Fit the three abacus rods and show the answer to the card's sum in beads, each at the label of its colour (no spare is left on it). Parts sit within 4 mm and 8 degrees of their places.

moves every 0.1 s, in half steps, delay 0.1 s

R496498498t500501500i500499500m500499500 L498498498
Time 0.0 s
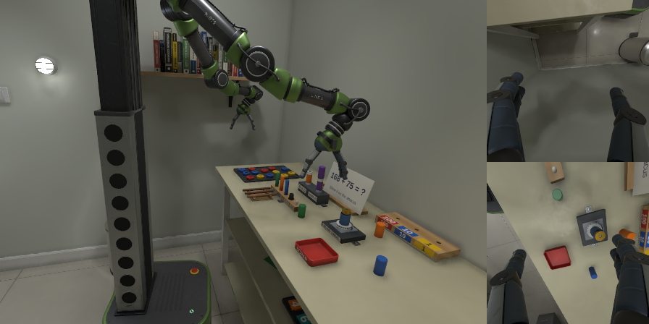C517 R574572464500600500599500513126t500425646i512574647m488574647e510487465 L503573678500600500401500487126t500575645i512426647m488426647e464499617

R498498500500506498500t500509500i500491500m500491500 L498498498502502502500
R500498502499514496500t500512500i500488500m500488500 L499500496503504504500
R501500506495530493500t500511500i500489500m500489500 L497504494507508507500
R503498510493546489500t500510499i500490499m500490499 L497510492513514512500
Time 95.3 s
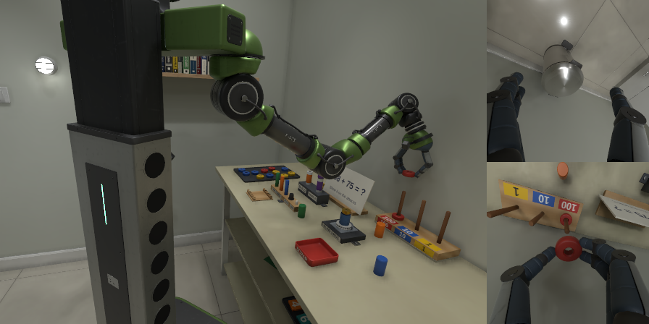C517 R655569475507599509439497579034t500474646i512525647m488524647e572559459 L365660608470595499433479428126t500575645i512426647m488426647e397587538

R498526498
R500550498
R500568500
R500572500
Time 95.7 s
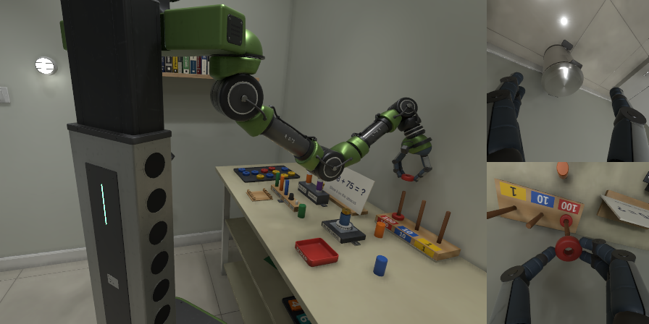C517 R656574475507599509439497579034t500474646i512525647m488524647e571560458 L365660608470596499433479428126t500575645i512426647m488426647e397587538

R498566500500502500500
R498560498
R498560498
R501574496
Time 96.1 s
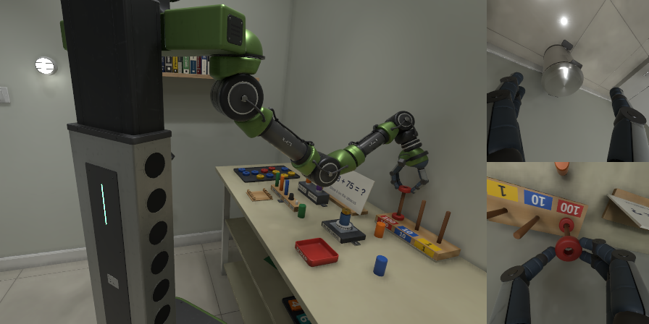C517 R656586475507599509439497579034t500474646i512525647m488524647e568565457 L365660608470595499433479428126t500575645i512426647m488426647e397587538

R501590496
R501598496
R498592498
R498574498
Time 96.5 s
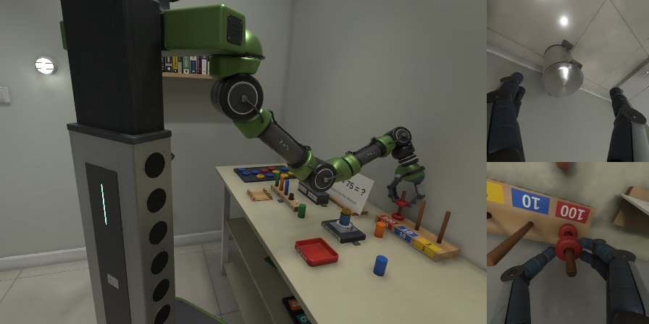C517 R656601475507599509439497579034t500474646i512525647m488524647e564569456 L365660608470596499433479428126t500575645i512426647m488426647e397587538

R498552498
R498528500
hold
hold
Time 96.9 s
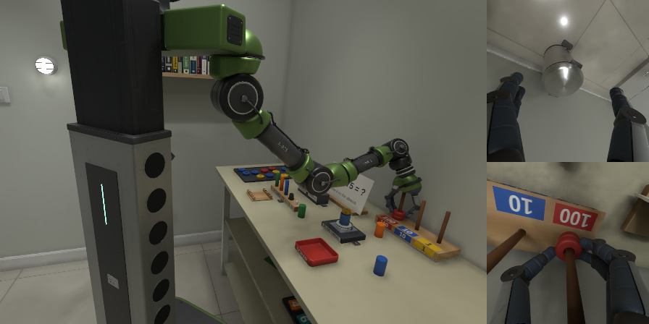C517 R656609475507599509439497579034t500474646i512525647m488524647e562572455 L365660608470596499433479428126t500575645i512426647m488426647e397587538

hold
Rt500506499i500496499m500495499
R498496498t500501500i500500501m500500501
R498482498t500498500i500502500m500502500
R498464498t500497500i500503500m500503500
R500432500t500496499i500504499m500504499
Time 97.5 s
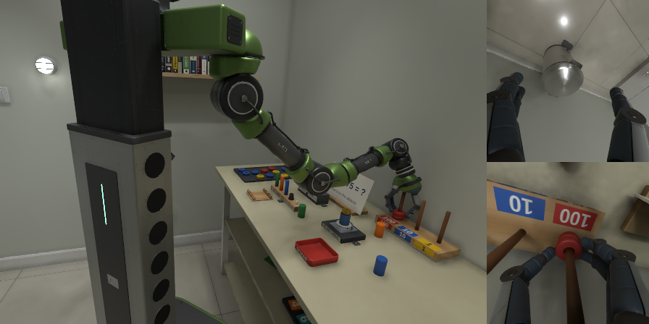C517 R656607475507599509439497579038t500472646i512527647m488526647e562572455 L365660609470595499433479428126t500575645i512426647m488426647e397587538

R498404502500500498500t500493500i500507500m500508500
R491382511503498490500t500485500i500515500m500515500
R481376526506496483500t500486500i500514500m500515500
R465384550511492473500
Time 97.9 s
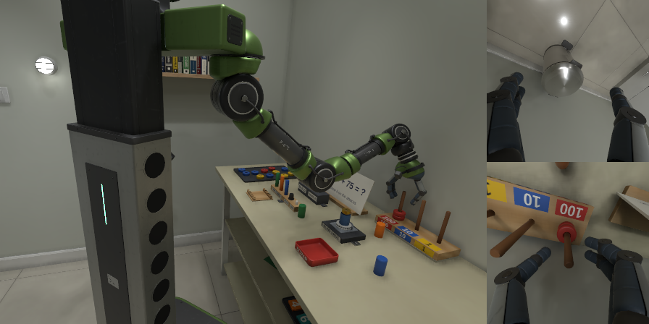C517 R656593476510599510439498579057t500462646i512536647m488536647e564570456 L365660608470595499433479428126t500575645i512426647m488426647e397587538

R450402574516490470500
R438426595518488470500
R432448608517488474500
R431460614517486478500
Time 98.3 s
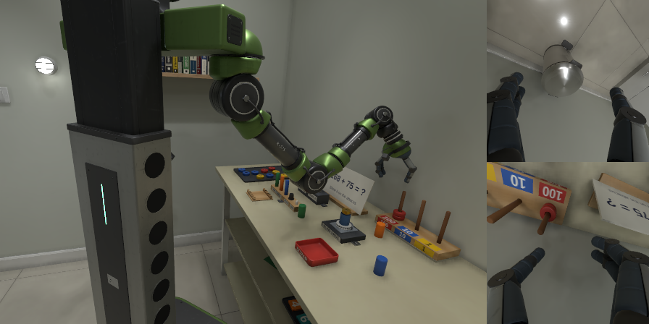C517 R648577489525595519434502575071t500455645i512543647m488544647e559573460 L365660608470595499433479428126t500575645i512426647m488426647e397587538

R429468616516486482500
R427470616516486484500
R423474615518486486500
R419478613518486488500
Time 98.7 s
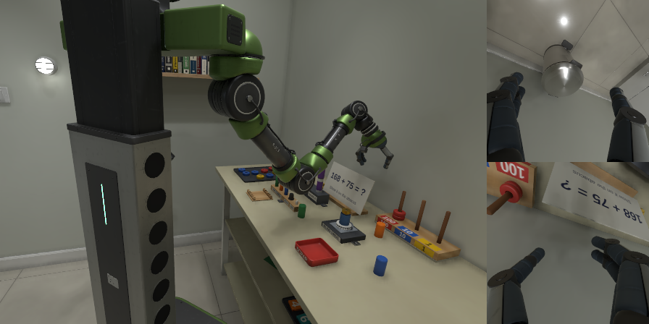C517 R635571511534589531428503570071t500455645i512543647m488544647e549578468 L365660609470595499433479428126t500575645i512426647m488426647e397587538

R413484610515486492500
R410488606515486494500
R406494603515484496500
R403498601515484496500
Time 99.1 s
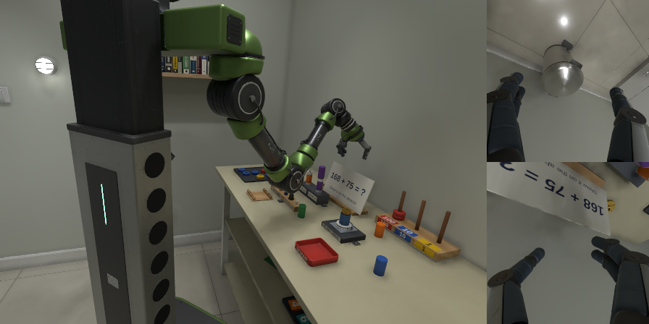C517 R623569527535584540424501565071t500455645i512544647m488544647e543580473 L365661609470596499433479428126t500575645i512426647m488426647e397587538

R403498601512484498500
R401498598512484500500
R401500598510484501500
R401504598510486501500
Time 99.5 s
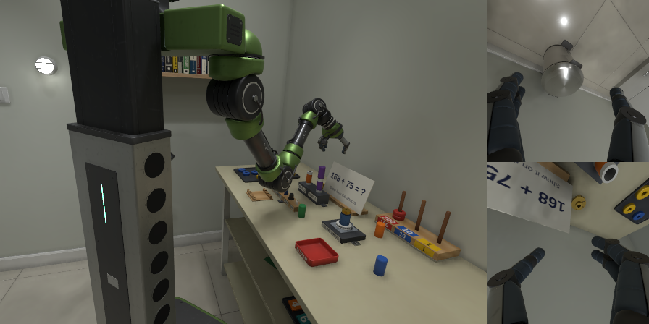C517 R604569547532581550418498557071t500455645i512544647m488544647e533582479 L365661609470596499433479428126t500575645i512426647m488426647e397587538

R401508598508486503500
R399518594505486505500
R400530588501486506500
R399546580499486508500
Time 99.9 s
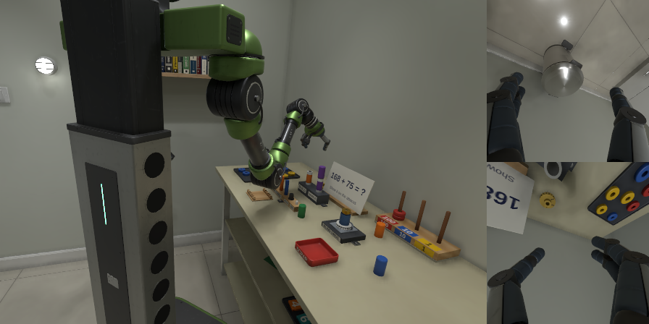C517 R590571561527579554414495551071t500455645i512544647m488544647e527582483 L365661609470596499433479428126t500575645i512426647m488426647e397587538

R400560574495488509500
R401570566493490511500
R403576562489490511500
R404580558487490510500
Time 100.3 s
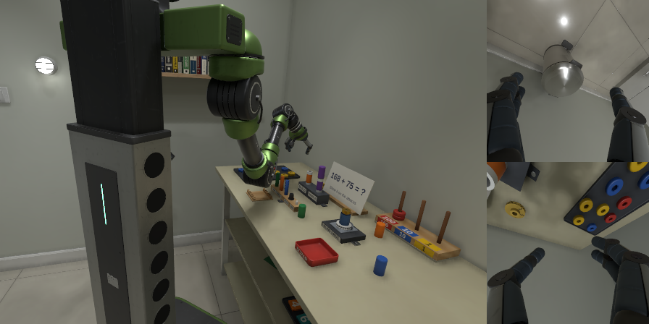C517 R571583575519583553411492545071t500455645i512544647m488544647e518582487 L365661609470596499433479428126t500575645i512426647m488426647e397587538

R404582558483490510500
R404582558479490509500
R408582559475488509500
R419576552473488509500
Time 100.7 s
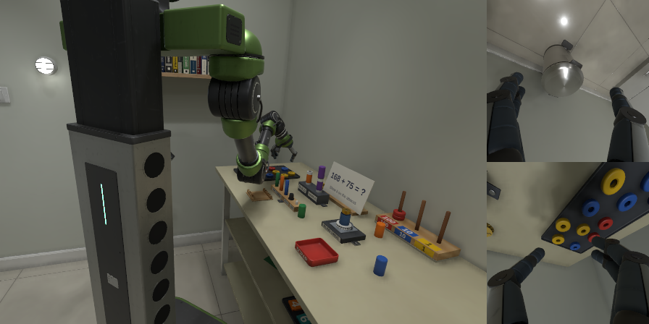C517 R557595584512588545409492541071t500455645i512544647m488544647e514581490 L365661609470596499433479428126t500575645i512426647m488426647e397587538

R432568542473490509500
R452552528475494507500
R470538516481496506500
R483526508487496504500
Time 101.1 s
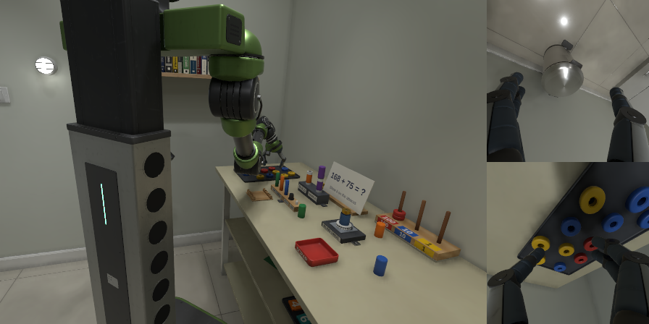C517 R545607592506595530408494538071t500455645i512544647m488544647e510574499 L365661609470596499433479428126t500575645i512426647m488426647e397587538

R492516503492498503500
R496510501
R498504500
hold
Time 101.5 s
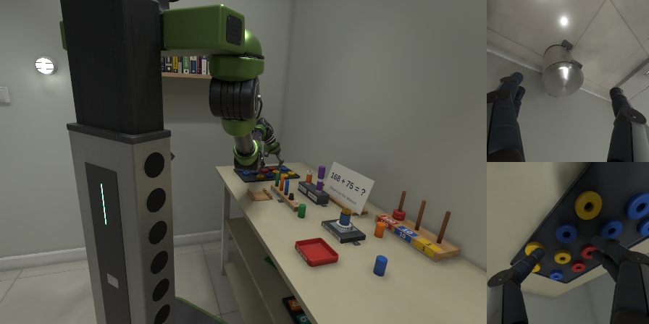C517 R544610592505596526407494537071t500455645i512544647m488544647e509572501 L365661609470596499433479428126t500575645i512426647m488426647e397587538

R500500498500498500500
hold
hold
hold
